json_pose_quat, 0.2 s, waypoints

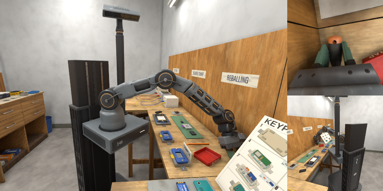R 647 248 26, 47 -23 -85, -65 -74 -16, 34. Base. Camera 678 -438 434, -64 73 -22, 75 66 1
{"arm": {"position": [0.647, 0.248, 0.026], "rotation": [0.021, 0.892, -0.360, 0.272], "gripper": 0.034}, "base": [0.000, 0.000, 0.000]}

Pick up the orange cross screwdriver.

{"arm": {"position": [0.647, 0.248, 0.025], "rotation": [0.022, 0.892, -0.360, 0.272], "gripper": 0.030}}
